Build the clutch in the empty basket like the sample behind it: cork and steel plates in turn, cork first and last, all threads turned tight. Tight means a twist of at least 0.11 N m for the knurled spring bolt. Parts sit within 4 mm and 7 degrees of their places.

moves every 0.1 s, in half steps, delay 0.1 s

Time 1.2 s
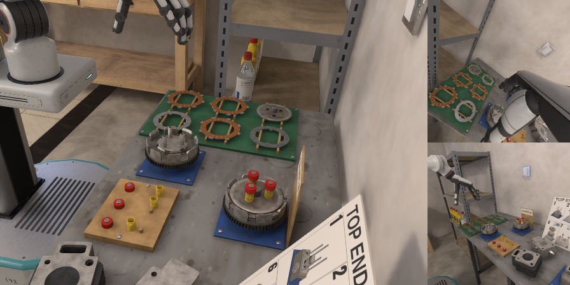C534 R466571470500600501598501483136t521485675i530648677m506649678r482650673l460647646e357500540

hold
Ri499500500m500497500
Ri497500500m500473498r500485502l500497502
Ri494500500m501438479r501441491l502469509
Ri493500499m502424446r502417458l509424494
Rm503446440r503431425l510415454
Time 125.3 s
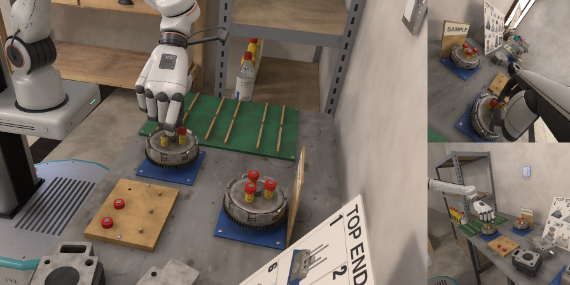C534 R482619435500600494486494401009t525545654i525586657m509564589r486561579l469559572e393533518

R561500503t504505499i500501500r501497505
R532502533t504509498i500501500m500499506r499498504l501499505
R479498541t500503500m500499505r499499503l501498504
R434496525t499500500m500499506r499499503l501498504
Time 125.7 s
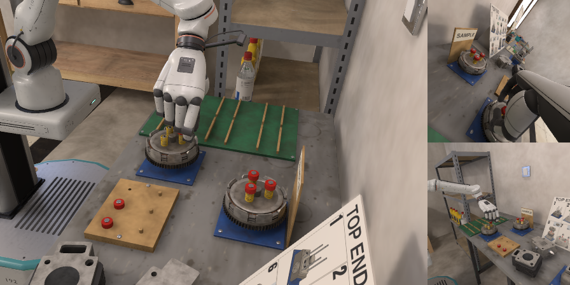C534 R492620436499600495486495401008t525546654i525587657m509562597r487558585l469557577e401537516

R436496491m499500506r500500503l501498504
R458500473t499499500r500500503l501500503
R519498464i500497499r500500503
R561500474i500499500m500500501r500500503l500501502
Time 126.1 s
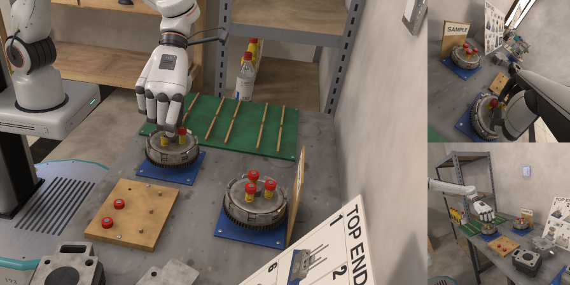C534 R482620435500600495486495401008t524546654i525589657m509562604r486557589l470555582e393533519

R564500504t505504500r500500503
R533502532t506509498l500500501
R478498539t502503500r500500502
R434496525t500501500m500501501
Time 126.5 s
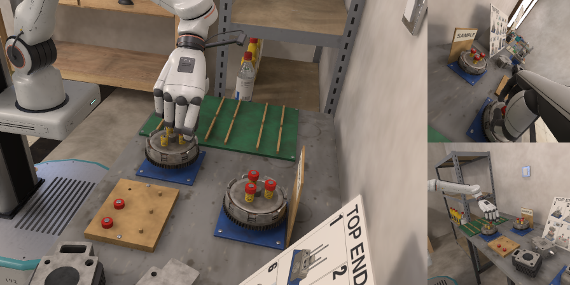C534 R492620434499600495486495401009t524545655i525588657m509561604r486557592l469556584e401537516

R436496491t499499500
R461500471i500493497m500500501
R519498464
R561500474
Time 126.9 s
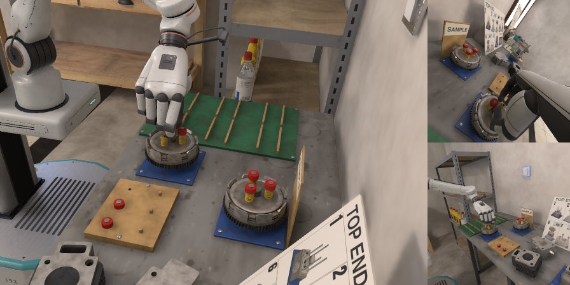C534 R482620435500600495486495401008t524546654i525588657m509562605r486557593l470556584e393533518

R562502505i499500500
R533502532t506509498i500500501
R478498539t502503499
R435496524
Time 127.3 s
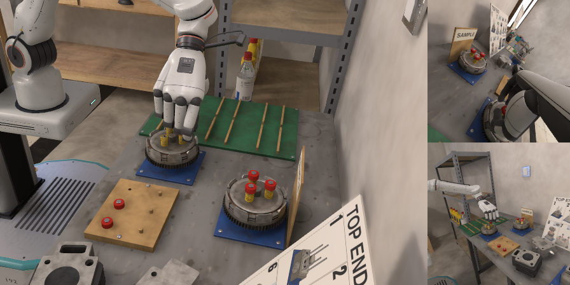C534 R492620434499600495486495401009t524545655i525588656m509561605r486557594l470556584e401537516

R436496491t499499500i500499499
R460500472
R519498464
R561502474
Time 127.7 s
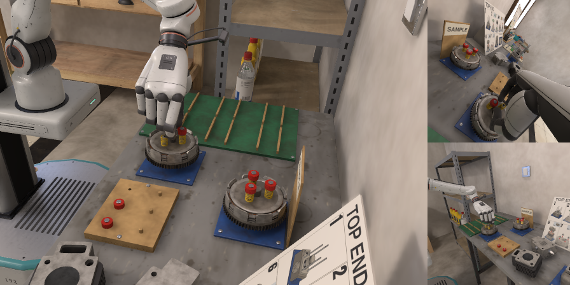C534 R482620436500600494486495401008t525546654i525589657m509562605r486557594l470556584e393533519

R564502504
R533502532t507509499
R478498539t502503500
R434496525
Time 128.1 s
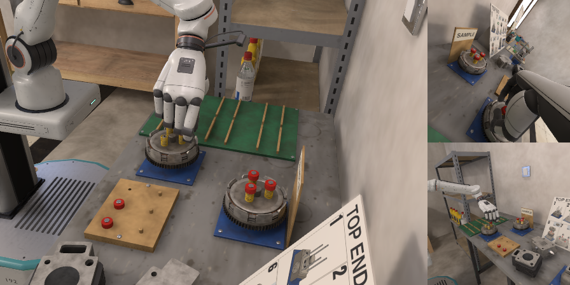C534 R492620436499600495486495401008t524546654i525588657m509562605r486557594l470556584e401537516

R436498491t499499500
R461500471
R519498464
R561500474
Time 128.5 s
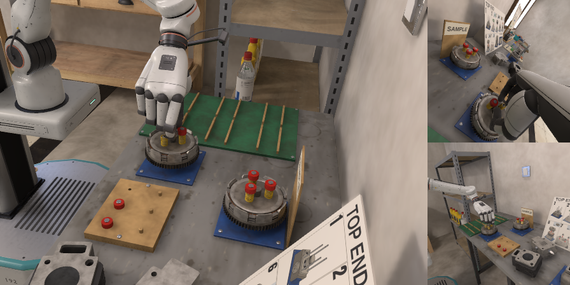C534 R482620435500600495486495401008t525546655i525588657m509562605r486557594l470556584e393533518

R564502504t505504499
R533502532t506509498
R478498539t502503499
R434496525t500501500
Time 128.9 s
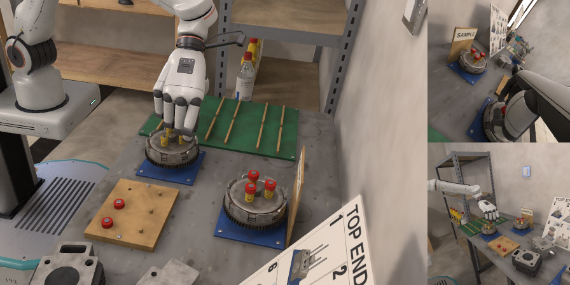C534 R492620434499600495486495401009t524545655i525588657m509561605r486557594l470556584e401537516

R436498491t499499500
R460500472
R519498464
R562500475
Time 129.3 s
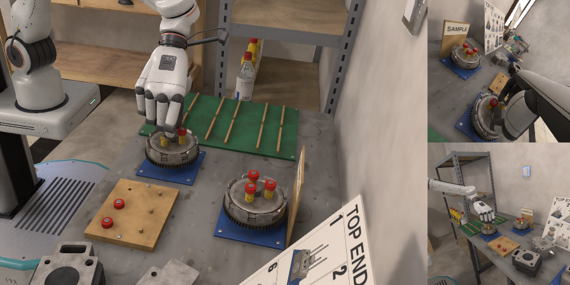C534 R482620435500600495486495401008t524546654i525588657m509562605r486557594l470556584e393533518

R564502504
R533504532t507508499
R478500539t502503500
R434494525t500501500
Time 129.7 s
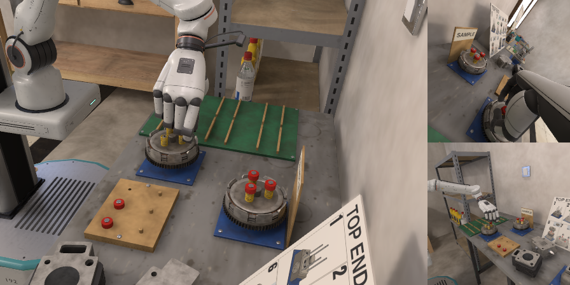C534 R492621436499600495486495401008t524545655i525588657m509561605r486557594l470556584e401537516

R434496492t499500500
R460500472
R519498464
R563500473
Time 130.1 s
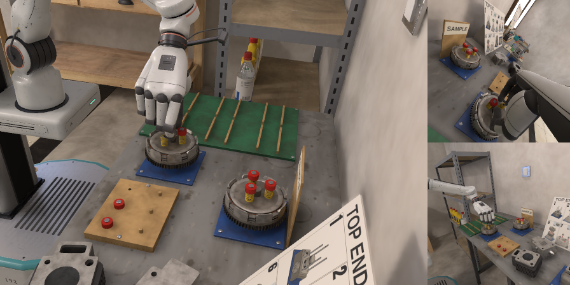C534 R482620435500600495486495401007t525546655i525588657m509561605r486557594l470556584e393533519

R564502504
R535504531t507508498
R478498539t502503499
R434494525t500501500
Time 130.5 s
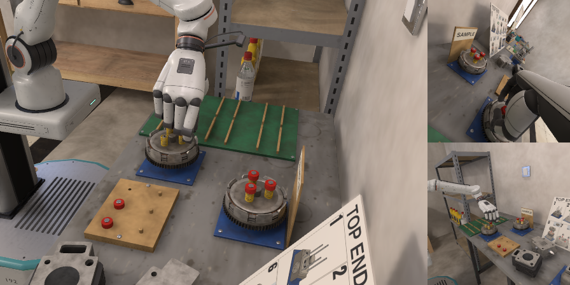C534 R492621436499600495486495401008t525546655i525588657m509561605r486557594l470556584e401537516

R434496492t499499500
R461500471t499499500
R519500464
R561502474
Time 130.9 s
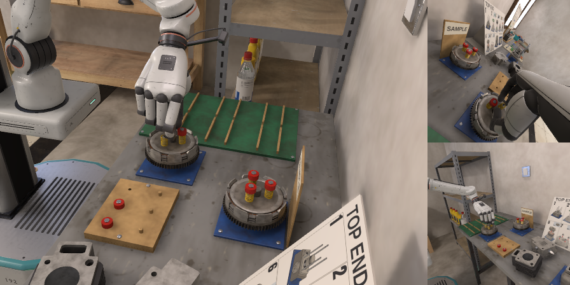C534 R482620436500600495486495401008t525546655i525588657m509562605r486557594l470556584e393533518

R564500504
R535502531t507509498
R494500531t502503499
R467498507t500501500
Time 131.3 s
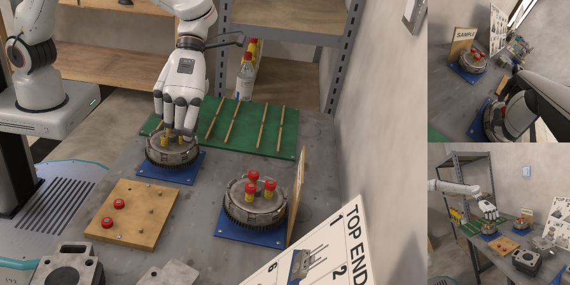C534 R492621436499600495486495401008t525545655i525588657m509561605r486557594l470556584e401537516

R465498490t499499500
R477498492
R490498499
hold
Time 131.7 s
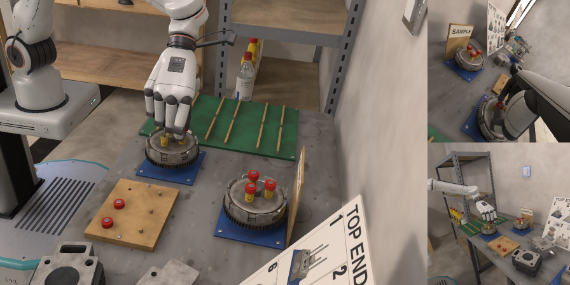C534 R487620436500600495486495401008t525546654i525588657m509561605r486557594l470556584e397534517

hold
R484498516
R471498527
R478496505
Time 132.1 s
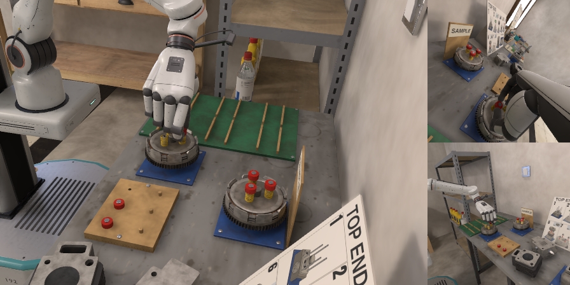C534 R485621436499600495486495401009t525545654i525589657m509562605r486557594l470556584e395534518

R498498476
R528500464
R548500471
R539498497t502504500
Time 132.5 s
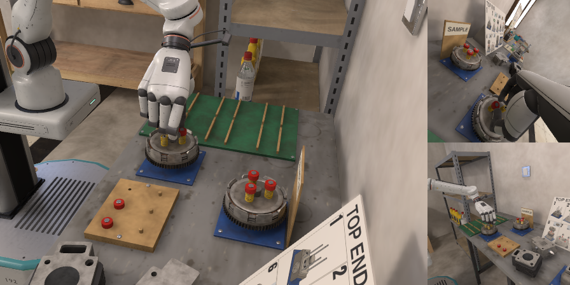C534 R485621434500600495486495401011t522542655i525588657m509561605r486557594l470556584e396534517

R508500523t502507499
R469496540t501502500
R447496533
R458498502500500500500t500499500
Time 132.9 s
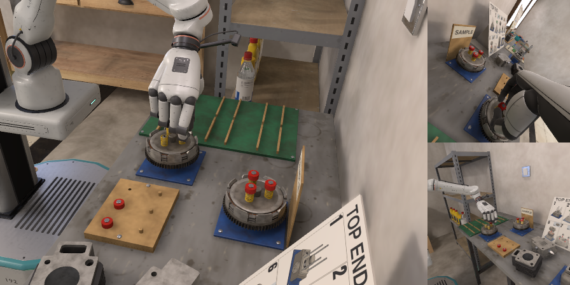C534 R488621437499600494486494401008t525547655i525590657m509562605r486557594l470556584e397535518

R488500477
R528498464
R550500471501498502500
R544500497500486500500
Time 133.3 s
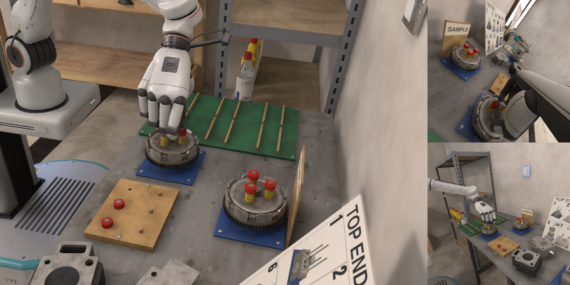C534 R485621434499600495486495401011t522542655i525588657m509561605r486557594l470556584e396534517

R521500518499474498500t504507498
R494498522499468498500t501503499
R480496509499468498500t500501500
R475498500499468498500
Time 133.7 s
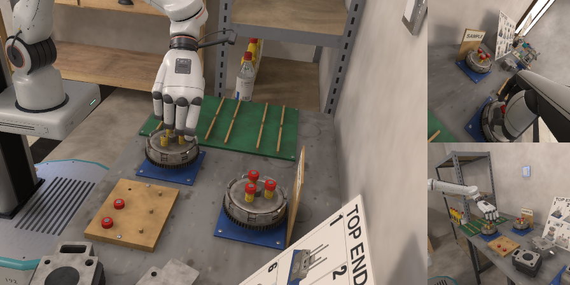C534 R490621436499600495502495400007t525546654i525588657m509561605r486557594l470556584e395534518

R477498499499470498500
R486498499501480497500
R493498499t499500500
hold
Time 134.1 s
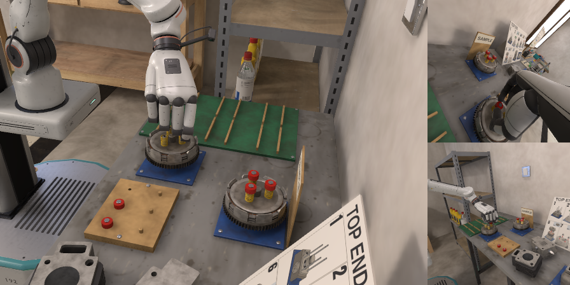C534 R487621435501600494522494403008t525546655i525588657m509561605r486557594l470556584e388530520

R497498499
hold
hold
Rt500500499
R497498499
Rt500501499
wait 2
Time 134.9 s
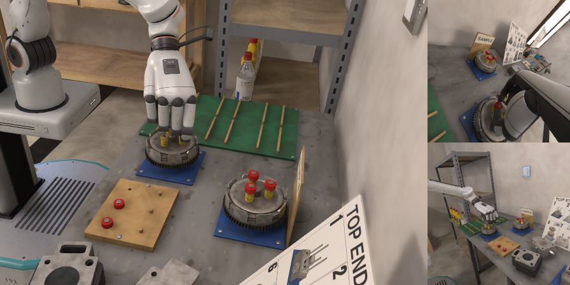C534 R486621435502600495523495403009t524545654i525588657m509561605r486557594l470556584e387530520

Rt500501500i500495500
R501500502501500502500t500501500
Rt500500501i500495500
R500500500500502500500t501504499i501497498
R498498501500514500500t502511496i502491495m500500496r500501497l501500497
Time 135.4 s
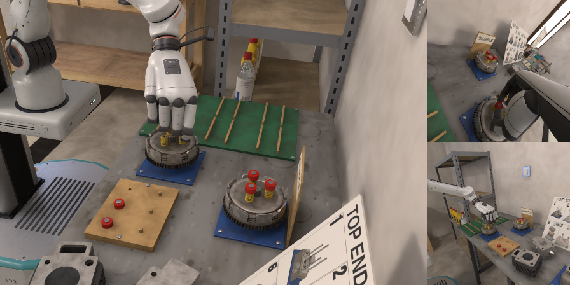C534 R486621435501600495523495403007t524544655i525585657m509561605r486557594l470556584e388531520

R499498503500526500500t502518492i503485492r500500496l501501496
R499498503498530501500t502519491i503484491m500500495r500500496
R499498503498530501500i503483491m500500495r500500496l501501496
R498498501500524500500t504518492r500500496
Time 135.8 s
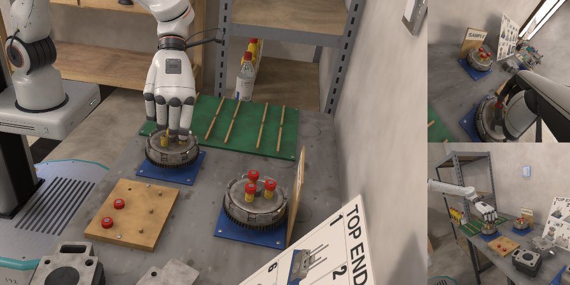C534 R486621435500600494505494400004t523547654i526584656m509562600r486557589l470557580e391532519

R498498501501516502500m500500496r500500496l500501497
R498498501501512502500m500500496r499501496l500501497
R498498501500510500500
R496498502500510500500m500500496r500501496l500501497
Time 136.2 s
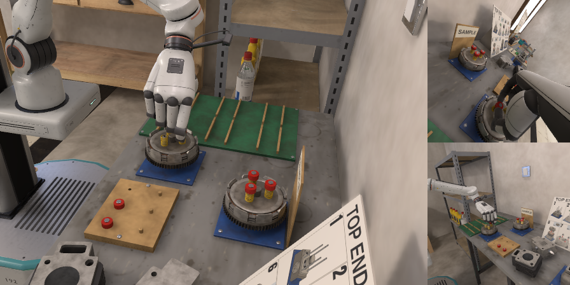C534 R487621435499600494492494400004t522547654i526584656m509562594r486558584l470558576e395534518

R496498502500512500500
R496498502502520499500m500501497r500501497l500501497
R496498502503528501500
R498498501501532502500t506518492m500502498r499502499
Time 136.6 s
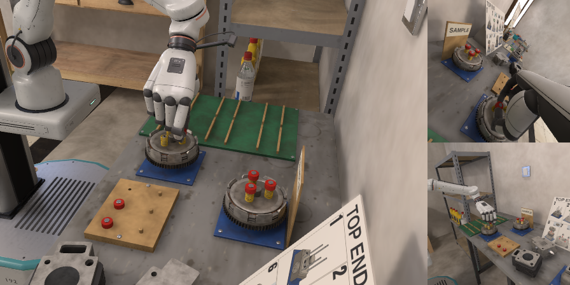C534 R486621435499600495481495402004t522547654i526584656m509562591r486558581l469559573e397535517

R499498503500532500500
R497498504500524500500
R496498502500516500500r500502499
R496498502500512500500
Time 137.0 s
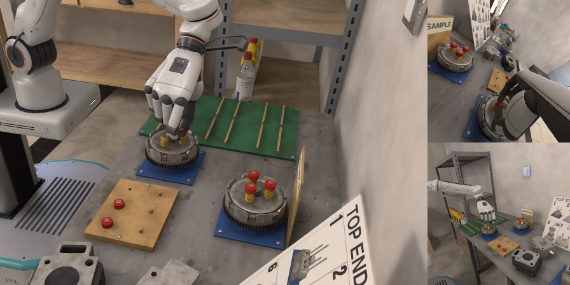C534 R486621435498600495462494408005t522547654i526584656m509564589r486560580l469559572e404539515

R496498502501512502500
R497498504501512502500
R499498503500512500500
R497498504500520500500
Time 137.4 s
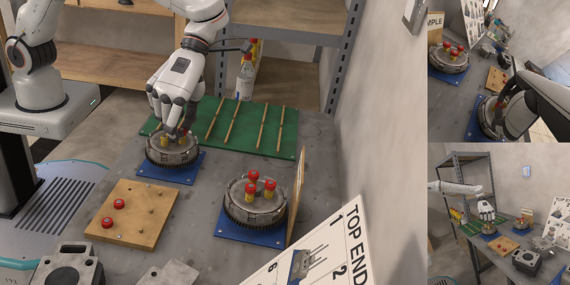C534 R486621436497600495454494411005t522548654i526584656m509564589r486561579l469559572e406541514

R497498504502526499500
R497498504502520499500
hold
Rt508518492i502484492
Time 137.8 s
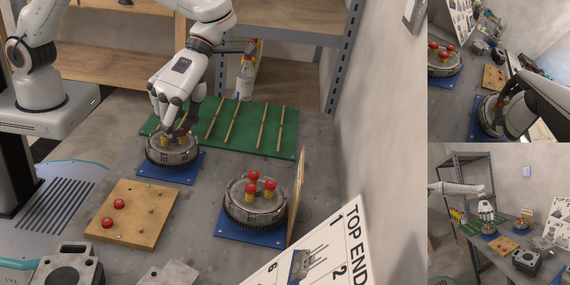C534 R486621436497600496443495418005t521548654i526584656m509564589r486561579l469559572e410544512

R499498503500500500500
R498498501
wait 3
Rt507516493i502486493
Rt503507498i501494498
Rt500499500i500500501
Rt500499500i500501500
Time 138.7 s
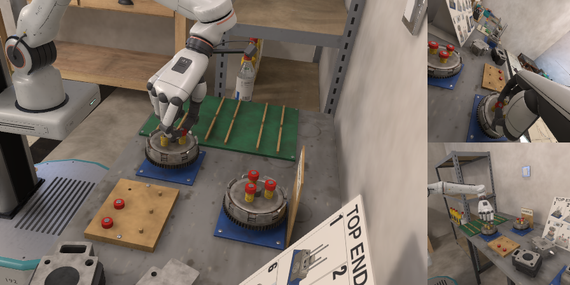C534 R486621436497600496443495418005t521547654i525584656m509564589r486561579l469559572e410544512

Rt501498499i500502499
Rt501498499i500502499
Rt500496500i499503500
Ri500503500
Rt500499500i499503500m500499503r500499502l500499502
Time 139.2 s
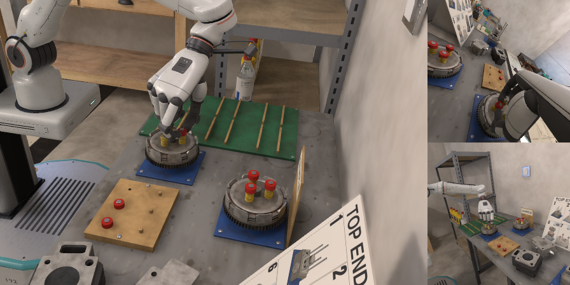C534 R486621436497600496443495418012t522543654i525588656m509564589r486561579l469559572e411544512

Rt502500500i500502500m500499508r501496505l500498505
Rm500499508r500497509
Rt502500501m500500509r500500506l501498507
Rm500499508r499499504l501500505
